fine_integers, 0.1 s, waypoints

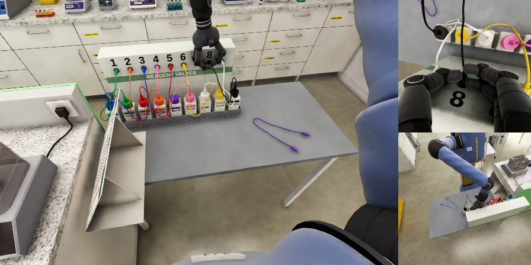R 887 -272 1031, -1 -17 -98, 3 98 -17, 3, tips 0 -16 159, 15 6 161, -15 12 159. Base. Camera 131 -24 1506, 62 -16 -77, -25 -97 0
88676,-27155,103101,-432,-31204,2741,277,0,-1616,15858,1517,634,16070,-1517,1186,15950,0,0,0

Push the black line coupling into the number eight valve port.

88845,-27158,103025,-388,-31273,2792,48,0,-1214,15506,1517,879,15768,-1517,1182,15750,-9,-3,-6
